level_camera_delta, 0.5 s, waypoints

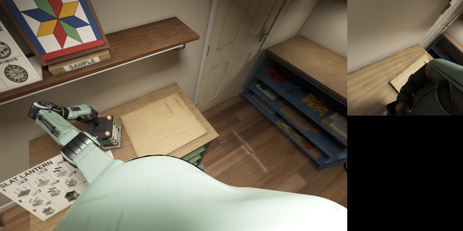R -510 748 465, 0 100 0, 70 0 72, 16, tips 20 39 148, 31 73 150, 8 74 151, -14 52 68. Base. Camera 936, 0 83 55, 100 0 0

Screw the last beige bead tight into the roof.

R501501502499481500503t500499500i500503500m500501500r500499500 B500500500
